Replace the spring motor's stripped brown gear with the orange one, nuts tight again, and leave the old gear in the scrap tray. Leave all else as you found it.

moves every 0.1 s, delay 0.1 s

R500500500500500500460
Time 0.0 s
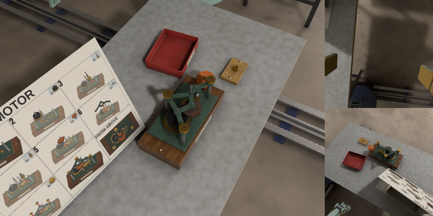C554 R405644460500600500414500551176e469488528

R501497499500500500460
R504491498500499500460
R513484493500497500460
R524479486500496500460
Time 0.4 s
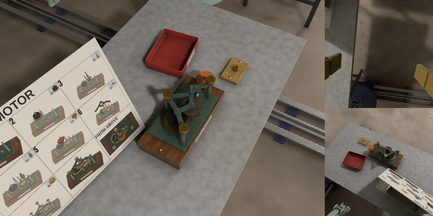C554 R406642459500600500414500550156e470487529

R534477478500495500460
R541478475501494500460
R545481473501494499460
R546482472500494499500
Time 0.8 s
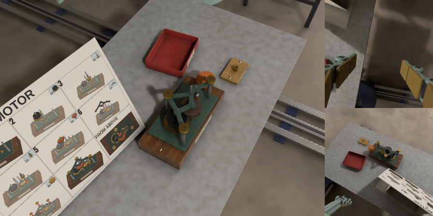C554 R421633450499600500410499544098e480483528

R546484472500494499500
R547486471500493499500
R547487471500493498500
R547488472499494498500
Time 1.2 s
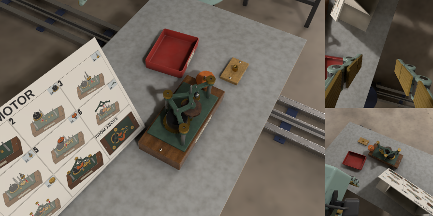C554 R441626438498600501406498535080e491480525

R546489471499494498500
R547490471500494499500
R548492470500494499500
R548494471499494498500
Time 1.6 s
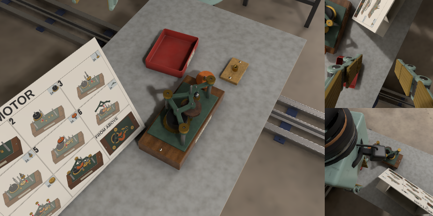C554 R460621426498600501404498527080e502479521

R548497471499493498500
R548500471499493498500
R548504470499494499500
R546510471499494499500
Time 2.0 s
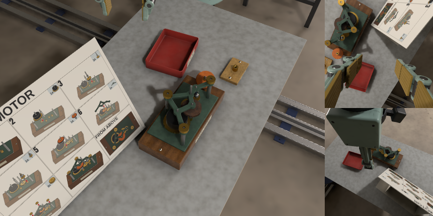C554 R480620414499600501402499518080e511481515

R543521474500494499500
R537532477499494498500
R527540483499494498500
R516543490499494499500
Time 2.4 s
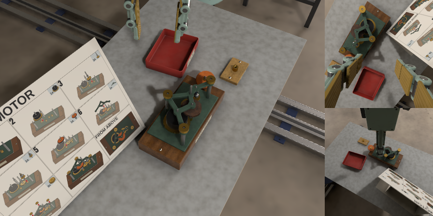C554 R497630404499600501400499509080e518486505

R508538495499495499500
R502526499498497499500
R499513500
hold
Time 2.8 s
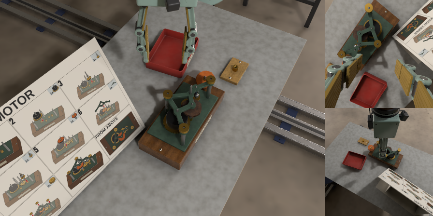C554 R501644402499600501400499503080e519493497

R500501500
hold
R500500501500500500462
R500503498500502500500
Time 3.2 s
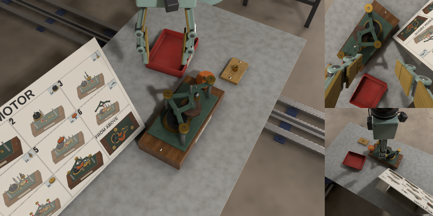C554 R500644402500600500400500503080e519493497

R501508494500506500500
R502515490500511500500
R503521487500516500500
R504525486500518500500
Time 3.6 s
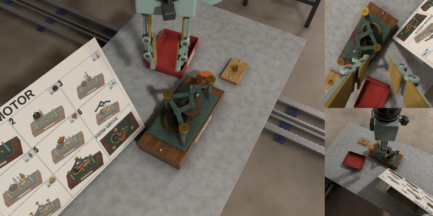C554 R501648399500600501401500514042e519495494

R503527486499519500500
R503528490499519500500
R502527493499518500500
R501525496499514500500
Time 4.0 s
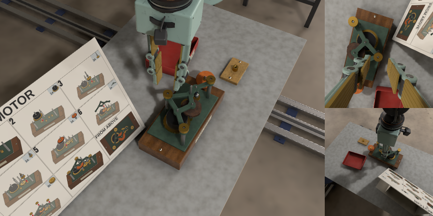C554 R502660394500600501409499541042e519503486

R500520498498508500500
R500516500499503500500
R500513501499501500500
R500509500
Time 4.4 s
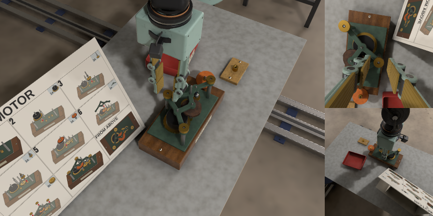C554 R502668393500600501414500551042e518507482

hold
hold
R500500500500500500473
hold
R500500500
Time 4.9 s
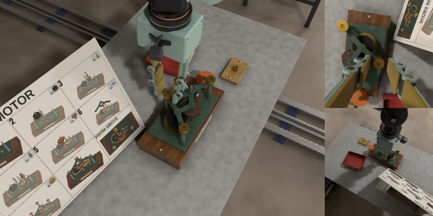C554 R502669393500600500414500551042e518508482

hold
hold
hold
hold
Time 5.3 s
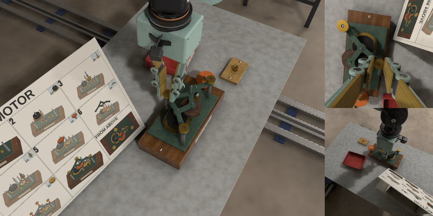C554 R502669393500600500414500551024e518508482

hold
R500500500500483500500
R500500500500466500500
R500500500500458500500
R500500500500459500500
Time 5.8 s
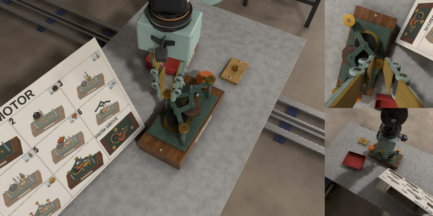C554 R502669393500600500404500529023e518508482

R500500500500459500500
R500500500500459500500
R500500500500458500500
R500500500500458500500
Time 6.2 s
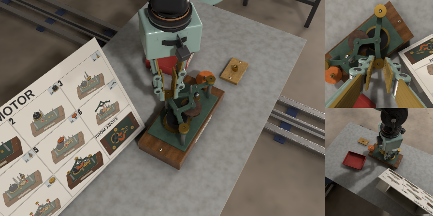C554 R502669393500600500405500470023e518508482

R500500500500459500500
R500500500500459500500
R500500500500459500500
R500500500500459500500
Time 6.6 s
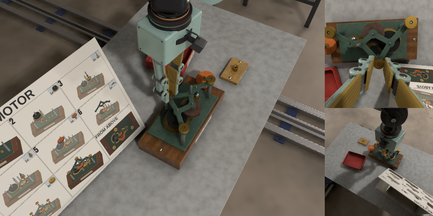C554 R502669393500600500439500421023e518508482

R500500500500459500500
R500500500500458500500
R500500500500458500500
R500500500500459500500
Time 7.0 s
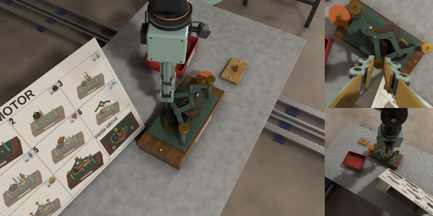C554 R502669393500600500495500400023e518508482

R500500501500459500500
R500500501500459500500
R500500501500458500500
R500500501500458500500
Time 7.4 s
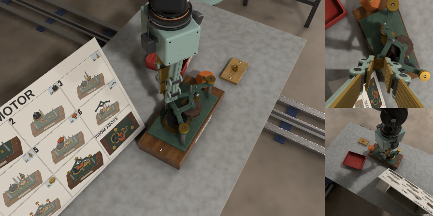C554 R502669393500600500553500415023e518508482

R500500501500459500500
R500500501500467500510
R500500501500482500508
hold
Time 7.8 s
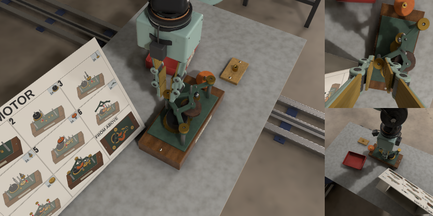C554 R502669393500600500590500457023e518508482

hold
R500500499500509500500
R500500499500524500500
R500500500500537500500
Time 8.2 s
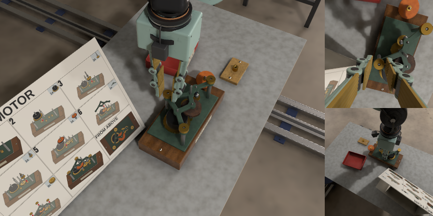C554 R502669393500600500591500458032e518508482

R500500500500542500500
R500500500500543500500
R500500500500543500500
R500500500500543500500
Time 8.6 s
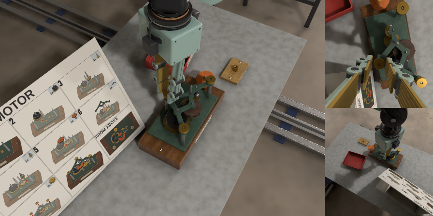C554 R502669393500600500553500416032e518508482

R500499500500542500500
R500500500500542500500
R500500500500542500500
R500500500500542500500
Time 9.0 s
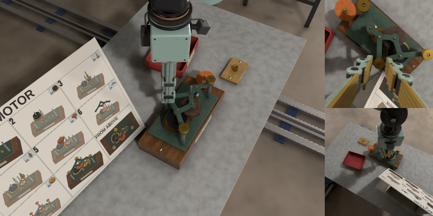C554 R502669393500600500494500400032e518508482

R500500500500543500500
R500500500500543500500
R500500500500542500500
R500500500500542500500
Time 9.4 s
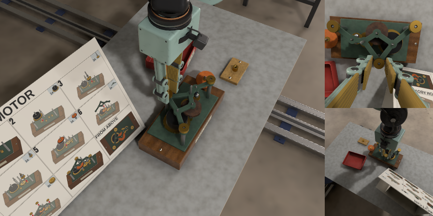C554 R502669393500600500437500423032e518508482

R500500500500542500500
R500500500500542500500
R500500500500542500500
R501500500500543500500
